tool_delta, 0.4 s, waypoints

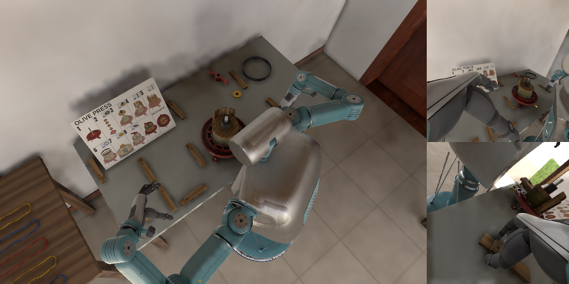R 397 1351 836, 0 100 0, -76 0 -65, 25, tips 15 19 124, 15 74 125, 6 44 75. L -155 942 236, 63 71 32, 44 0 -90, 96, tips 15 12 123, 21 -106 124, 4 -106 125. Base. Camera 2107, 1 90 43, 100 -1 0

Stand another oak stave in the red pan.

R500500500500500500492t500506500i500494500m500500500 L500500500 B500500500
